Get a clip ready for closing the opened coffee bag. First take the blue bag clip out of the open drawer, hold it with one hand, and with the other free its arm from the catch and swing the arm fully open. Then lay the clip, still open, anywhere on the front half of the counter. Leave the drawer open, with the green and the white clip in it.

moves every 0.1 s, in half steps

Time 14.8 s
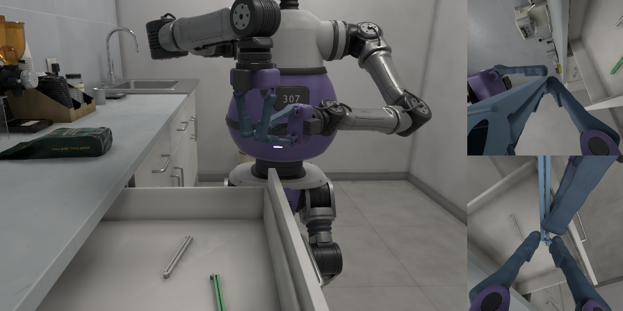C518 R512550412500600500573500432016e461503473 L517548417424500435500600500009e628556494

R490498503500528500500
R484500509500520500500
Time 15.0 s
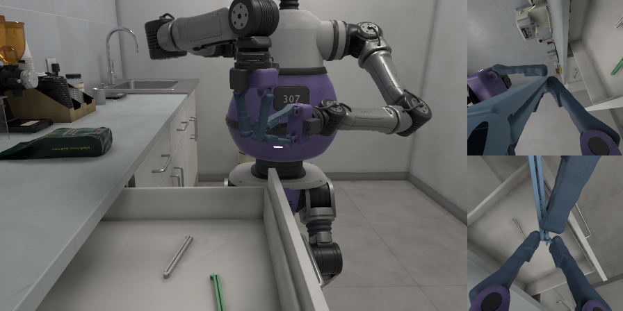C518 R511550413500600500566500425016e460503474 L517548418424500435500600500009e628556494

R474500514500524500500
R468500520500530500500
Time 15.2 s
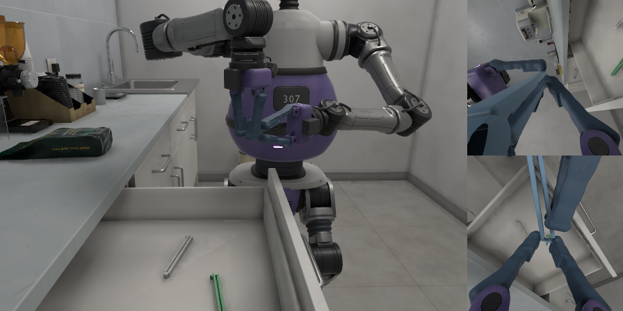C518 R509550415500600500559499419016e457504475 L517548418424500435500600500009e628556494

R463500525500534500500
R463500529501534502500
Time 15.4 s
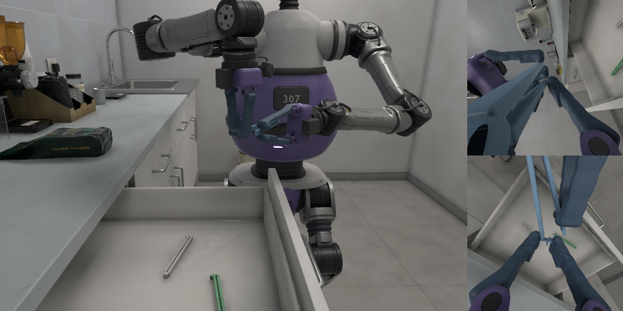C518 R505550417500600499548499412016e452504476 L517548418424500435500600500009e628556494

R466500530501534502500
R471500530503532501500
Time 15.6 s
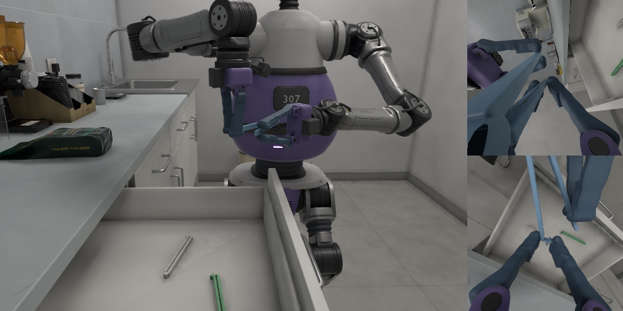C518 R502550420500600499537499407016e448504478 L517548418424500436500600500009e628556494

R478500526502524499500
R483500519500516500514
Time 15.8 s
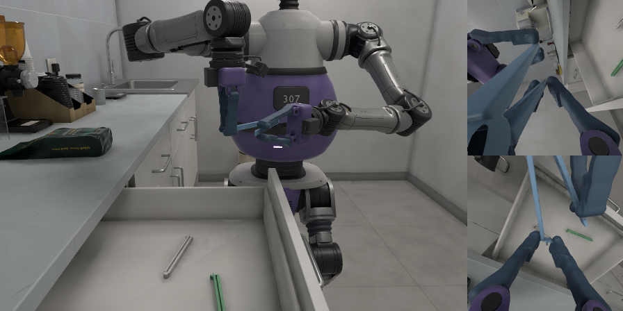C518 R500550423501600500529499404016e445505480 L517548418423500436500600500009e628556494

R490500510501510502500
R496500505
